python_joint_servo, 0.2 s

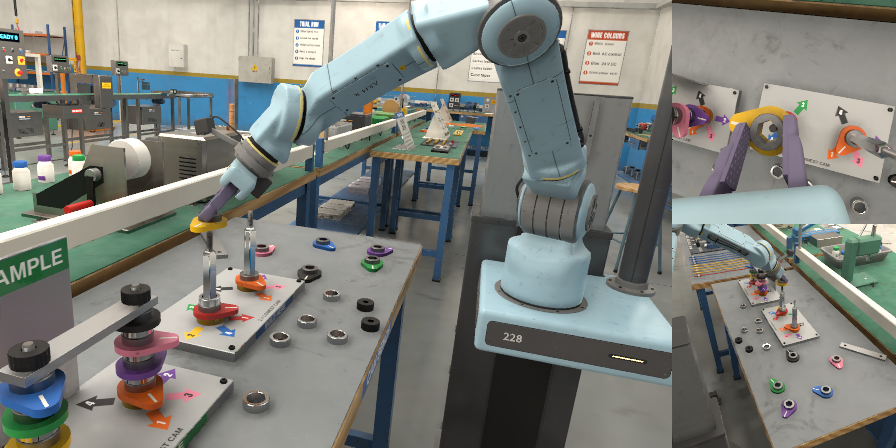R joints 20 42 -59 105 76 33 110, 352 -536 201, 24 -60 -77, -93 -37 0, 35. Torso joints 496. Camera 1038 -144 404, -93 -26 -27, -28 96 6
arm.servo_j([0.353, 0.735, -1.034, 1.840, 1.330, 0.573, 1.921])
arm.gripper.move(0.035)
torso.move(0.496)

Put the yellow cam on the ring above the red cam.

arm.servo_j([0.356, 0.750, -1.023, 1.847, 1.369, 0.561, 1.915])
arm.gripper.move(0.024)
